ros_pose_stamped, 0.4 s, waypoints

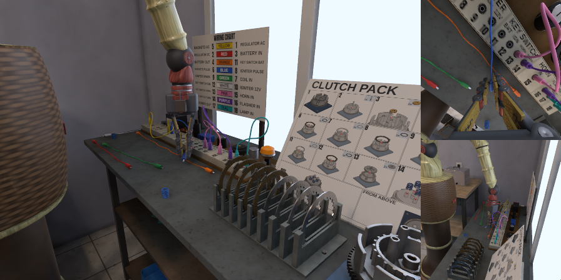R 513 -62 47, -6 -7 -100, 75 -66 0, 11. Camera 104 -704 330, 59 74 -31, 77 -63 -3
pose: {position: {x: 0.5126, y: -0.0624, z: 0.0473}, orientation: {x: 0.909, y: 0.413, z: -0.041, w: 0.018}}
gripper: {position: 0.0110}

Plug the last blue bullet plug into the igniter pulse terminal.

pose: {position: {x: 0.5129, y: -0.0508, z: 0.1315}, orientation: {x: 0.938, y: 0.317, z: 0.029, w: -0.138}}
gripper: {position: 0.0001}
